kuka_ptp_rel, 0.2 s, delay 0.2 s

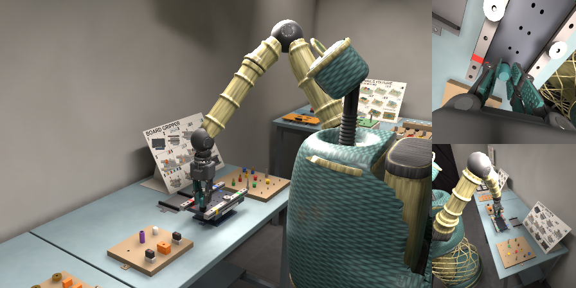R joints 146 9 36 124 -42 -40 142, 557 -4 85, 0 1 -100, -99 -16 0, 23. Torso joints 575. Base. Camera -265 1153 783, 52 -79 -32, -83 -55 0

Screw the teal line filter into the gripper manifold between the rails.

PTP_REL {A1 0.34, A2 0.21, A3 0.10, A4 0.28, A5 -0.03, A6 0.12, A7 -0.15}
GRIP(32.7)
